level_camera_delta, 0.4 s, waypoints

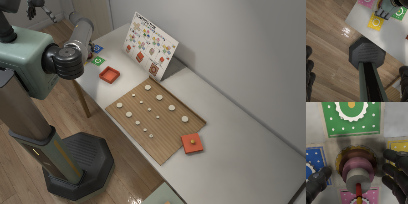R -462 1227 1288, -1 100 -1, -55 -1 -84, 78, tips 0 -49 145, 23 47 146, 0 47 146, -23 47 146. L -627 856 1193, 0 100 0, 95 0 -31, 126, tips 0 76 145, 23 -74 147, 0 -74 147, -23 -74 147. Base. Camera 1252, 1 82 58, 100 -1 0

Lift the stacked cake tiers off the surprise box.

R500507500500500500501t500500500i500500500m500500500r500500500 B500500500
